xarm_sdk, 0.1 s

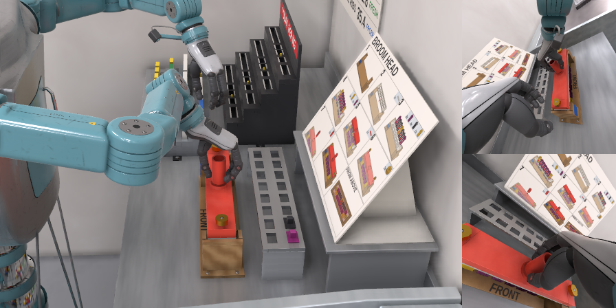R 510 -14 135, 0 0 -100, 97 -23 0, 25, tips 13 24 124, 24 64 126, 6 64 126. L 487 186 214, 0 0 -100, -62 79 0, 40, tips 15 -19 124, 24 -74 125, 6 -74 125. Base. Camera 461 -1185 899, 5 85 -52, 100 -5 2
right.set_servo_cartesian([509.8, -14.0, 134.6, 179.9, 0.2, 77.0])
right.set_gripper_position(225)
right.move_thumb(13.2, 23.6, 124.1)
right.move_index(24.0, 64.3, 125.6)
right.move_middle(5.8, 63.9, 126.2)
left.set_servo_cartesian([487.4, 186.2, 213.7, -179.9, 0.2, -141.7])
left.set_gripper_position(354)
left.move_thumb(15.1, -19.0, 124.0)
left.move_index(23.5, -74.2, 125.0)
left.move_middle(6.3, -73.8, 124.7)
base.move(0.0, 0.0, 0.0)

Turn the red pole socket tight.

right.set_servo_cartesian([508.9, -13.7, 134.7, 180.2, 0.2, 104.6])
right.set_gripper_position(270)
right.move_thumb(13.7, 19.6, 124.1)
right.move_index(24.1, 67.8, 125.6)
right.move_middle(5.8, 67.5, 125.7)
left.set_servo_cartesian([487.5, 185.8, 213.2, -179.9, 0.2, -141.7])
left.move_thumb(15.0, -19.2, 124.0)
left.move_index(23.5, -73.4, 125.0)
left.move_middle(6.3, -73.9, 124.7)
base.move(0.0, 0.1, 0.0)
